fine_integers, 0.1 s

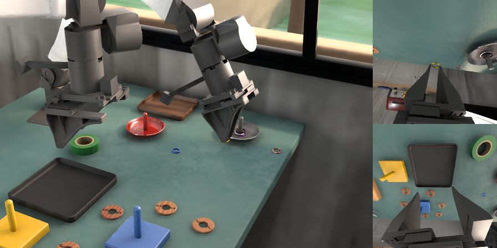R 276 -6 128, 4 -5 -100, -5 100 -5, 75. L 517 187 67, 49 -12 -87, 23 97 0, 20. Camera 699 -675 563, -26 84 -48, 95 30 2
27575,-601,12794,-793,31010,-739,7500,51744,18695,6652,2994,26033,-857,1964

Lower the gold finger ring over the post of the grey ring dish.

27561,-597,12801,-799,31008,-736,7500,52186,22817,8082,1741,26136,-532,1694
